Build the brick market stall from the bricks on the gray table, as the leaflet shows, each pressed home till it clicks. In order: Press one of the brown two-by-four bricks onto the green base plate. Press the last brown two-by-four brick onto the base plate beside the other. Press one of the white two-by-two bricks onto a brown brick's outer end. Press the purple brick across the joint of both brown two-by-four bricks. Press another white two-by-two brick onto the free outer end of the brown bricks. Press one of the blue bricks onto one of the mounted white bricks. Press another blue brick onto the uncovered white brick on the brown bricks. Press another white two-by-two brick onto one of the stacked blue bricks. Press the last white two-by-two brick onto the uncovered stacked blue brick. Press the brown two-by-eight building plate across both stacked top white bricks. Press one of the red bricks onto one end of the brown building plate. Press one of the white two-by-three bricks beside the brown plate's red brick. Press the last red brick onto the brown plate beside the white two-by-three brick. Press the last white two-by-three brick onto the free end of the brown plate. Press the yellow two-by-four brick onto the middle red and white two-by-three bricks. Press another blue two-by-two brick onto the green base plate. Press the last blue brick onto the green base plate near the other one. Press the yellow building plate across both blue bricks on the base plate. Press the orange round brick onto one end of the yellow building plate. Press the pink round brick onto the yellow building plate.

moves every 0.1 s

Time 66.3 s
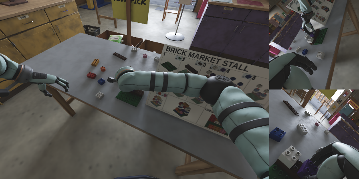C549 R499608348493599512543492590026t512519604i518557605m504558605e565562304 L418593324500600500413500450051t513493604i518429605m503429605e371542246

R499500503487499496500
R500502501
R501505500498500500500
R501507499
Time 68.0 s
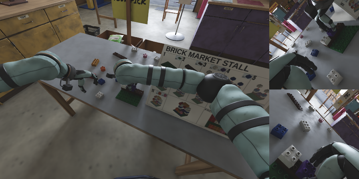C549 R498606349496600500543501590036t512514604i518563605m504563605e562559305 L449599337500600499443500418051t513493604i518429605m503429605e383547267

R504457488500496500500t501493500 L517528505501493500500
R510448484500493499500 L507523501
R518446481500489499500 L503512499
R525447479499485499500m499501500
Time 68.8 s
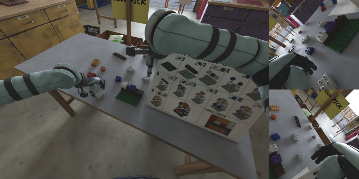C549 R517564335498600500503500600052t513507604i518571605m503571605e589538300 L454609339500600500448500414051t513493604i518429605m503429605e387554271

R538451493500477499500e535497481
R538452495500477499500e529499482
R537455498500478499500e523498484
R533459499500479499500e516498488
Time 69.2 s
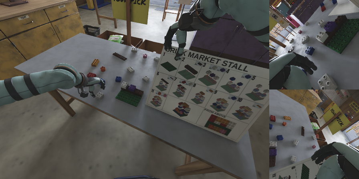C549 R531546333499600500473500596052t513507604i518571605m503571605e603536292 L454609340500600500448500414051t513493604i518429605m503429605e387554271

R526470500500483499500
R519482501500487499500 L500499499
R510491501500493500500
R503496499500498500500
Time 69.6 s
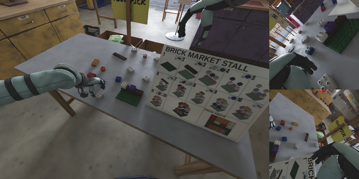C549 R542535334500600500450500587052t513507604i518571605m503571605e607536289 L454609340500600500448500414051t513493604i518429605m503429605e387554271

hold
hold
hold
hold
R499499499
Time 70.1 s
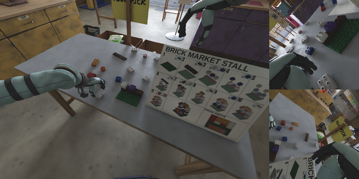C549 R542535334500600500450500587052t513507604i518571605m503571605e607536289 L454609340500600500448500414051t513493604i518429605m503429605e387554271

hold
R499499499
hold
hold
hold
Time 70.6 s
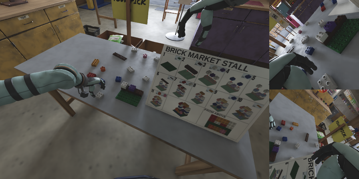C549 R541535334500600500450500587052t513507604i518571605m503571605e606536289 L454609340500600500448500414051t513493604i518429605m503429605e387554271

L500507499500499500500t500494500i500505500m500505500
L500516499
L500514499t500495500i500505500m500505500
L500508499t500496500i500505500m500505500
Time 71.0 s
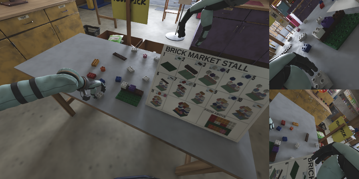C549 R541535334500600500450500587052t513507604i518571605m503571605e607536289 L454615340500600500449500414040t513487604i518434605m504434605e387557271

L500504499t500496500i500505500m500505500
Lt500496500i500505500m500505500
Lt500496500i500505500m500505500
Lt500496500i500505500m500505500
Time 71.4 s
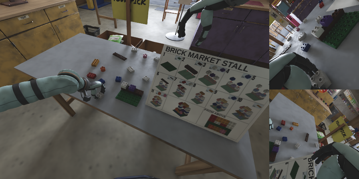C549 R541535334500600500450500587052t513507604i518571605m503571605e607536289 L454616340500600500449500414030t513483604i518440605m504440605e387558271

Li500505500m500505500
Lt500496499i500503499m500501499
Lt501485497i499508498m500504499
Lt502475493i499514495m500507497
L501496499t502474492i499516495m500508497
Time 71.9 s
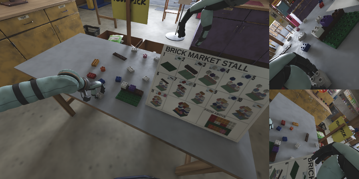C549 R541535334500600500450500587052t513507604i518571605m503571605e607536289 L454616340500600500449500414027t513481604i518442605m503442605e387558271

L505487498t502474491i499518494m500510496
L508476497501499500500
L506463499502496501500i500518494
L501455504502493501500t502474491m501510497
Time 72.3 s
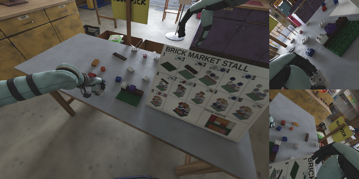C549 R541535334500600500450500587052t513507604i518571605m503571605e607536289 L456606339500600502452501413026t513481604i517442605m503442605e387553272

L490460514504488502500
L481469524505484503500
L483479528505484502500
L488487526504487502500
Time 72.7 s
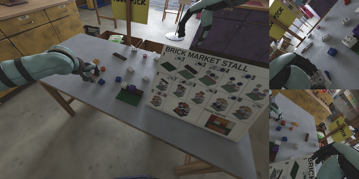C549 R541535334500600500450500587052t513507604i518571605m503571605e606536289 L450593349496600507471506404026t513481604i518443605m504442605e389547274

L494493516502493501500
hold
hold
L499499498501500501500
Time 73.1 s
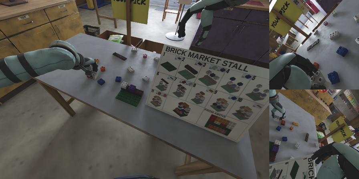C549 R541535334500600500450500587052t513507604i518571605m503571605e606536289 L449591353495600508477507403026t513481604i518443605m504442605e391546276

hold
L500499499
B500500499
B500497490
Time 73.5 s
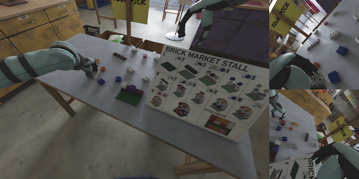C549 R541535334500600500450500587052t513507604i518571605m503571605e607536289 L448591353494599509477507403026t513481604i518443605m504442605e391546276

B499491473
B499485457
B498481447
B498480442
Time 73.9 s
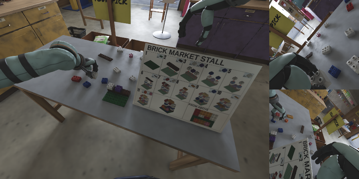C549 R542535334500600500450500587052t513507604i518571605m503571605e608536289 L449591353494599509477507403026t513481604i518443605m504442605e392546276

B498481445
B498485455
B499490470
hold
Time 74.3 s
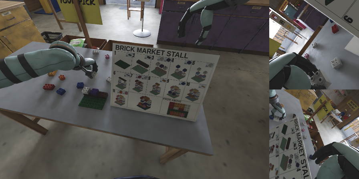C549 R541535334500600500450500587052t513507604i518571605m503571605e606536288 L448591353493599509477507403026t513481604i518443605m504442605e390546276

hold
hold
hold
hold
